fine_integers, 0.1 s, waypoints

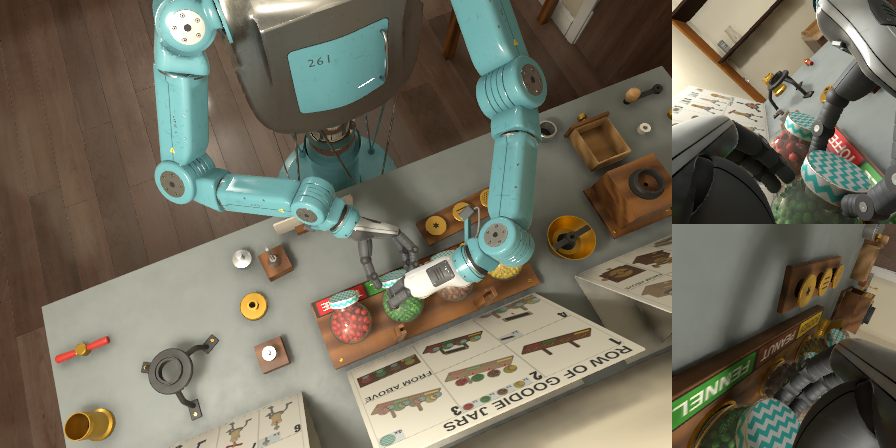R 519 -53 921, 88 0 -47, -10 97 -20, 54, tips 15 10 125, 21 79 126, 4 78 126. L 567 -43 935, 1 -26 -96, -3 96 -26, 47, tips 15 -17 125, 21 -77 125, 4 -80 126. Base. Camera 716 -198 1853, -34 8 -94, 37 93 -6
51911,-5286,92128,-2297,20467,-1443,5386,1522,1008,12470,2091,7945,12550,361,7843,12559,56721,-4306,93534,-512,31075,-4148,4658,1489,-1685,12461,2090,-7679,12540,393,-8007,12579,0,0,0

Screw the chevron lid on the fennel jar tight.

52011,-5340,92155,-3323,20437,-1908,6273,1522,508,12470,2091,8545,12550,361,8543,12559,56706,-4203,93050,-456,30995,-3992,3151,1459,-1920,12428,2091,-7509,12548,404,-7669,12543,4,-1,-2
